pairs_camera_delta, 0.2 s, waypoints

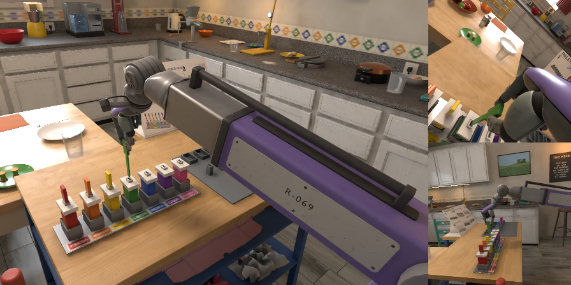R -226 2 796, -4 89 46, -61 -38 69, 2, tips 15 31 122, 16 63 122, 7 32 70, -8 28 65, -17 31 56. Base. Camera 589, 4 -89 -46

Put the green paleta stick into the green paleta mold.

position x=+0 y=+10 z=+5 rotation rx=-0.2 ry=-0.3 rz=+0.0 grip=-2 thumb thumb_x=+2 thumb_y=+15 thumb_z=-5 index index_x=+2 index_y=-12 index_z=-3 middle middle_x=+0 middle_y=-1 middle_z=+1 ring ring_x=+0 ring_y=+0 ring_z=-1 little little_x=+0 little_y=+0 little_z=+1 | base forward=+0 left=+0 turn_left=+0.0
